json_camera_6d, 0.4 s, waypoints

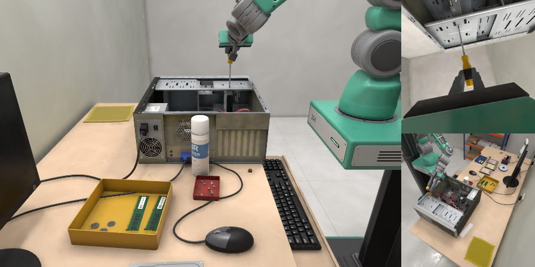R 116 -321 1127, -3 3 100, -100 2 -3, 21. Camera 497, -1 -90 -43
{"arm": {"position": [0.116, -0.321, 1.127], "rotation": [0.025, 0.999, -0.027, -0.999, 0.024, -0.026], "gripper": 0.021}}

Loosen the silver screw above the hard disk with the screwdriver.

{"arm": {"position": [0.116, -0.320, 1.128], "rotation": [0.004, 0.999, -0.035, -1.000, 0.004, 0.012], "gripper": 0.000}}
